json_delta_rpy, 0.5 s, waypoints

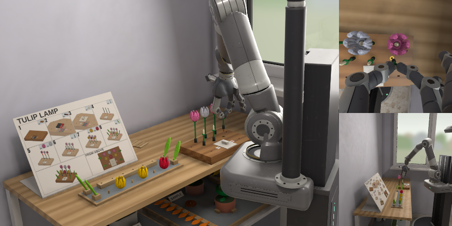R 351 -370 935, 16 -18 -97, -36 -93 11, 1, tips 0 -13 175, 30 94 177, 0 11 178, -30 95 176. Base. Camera -342 1381 1608, 45 -83 -33, -89 -46 -6

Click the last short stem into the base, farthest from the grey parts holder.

{"arm": {"position": {"x": -0.5, "y": 0.4, "z": -19.1}, "rotation": {"roll": 1.6, "pitch": -0.8, "yaw": 0.1}, "grip": 0.00, "thumb": {"thumb_x": 0.0, "thumb_y": 10.7, "thumb_z": -4.8}, "index": {"index_x": 0.0, "index_y": -0.1, "index_z": 0.1}, "middle": {"middle_x": 0.0, "middle_y": -16.8, "middle_z": -7.9}, "ring": {"ring_x": 0.0, "ring_y": -0.4, "ring_z": 0.2}}, "base": {"forward": -0.1, "left": 0.0, "turn_left": 0.0}}
